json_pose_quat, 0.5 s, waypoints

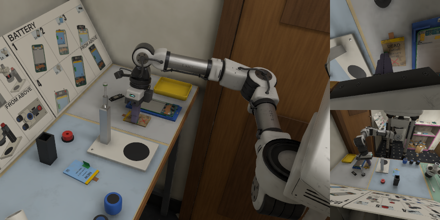R 733 -155 883, -4 20 -98, 19 -96 -21, 0. Base. Camera 281 561 1577, 34 -72 -61, -86 -50 10
{"arm": {"position": [0.733, -0.155, 0.883], "rotation": [0.104, -0.990, -0.097, 0.009], "gripper": 0.000}, "base": [0.000, 0.000, 0.000]}

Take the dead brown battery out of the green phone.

{"arm": {"gripper": 0.017}}
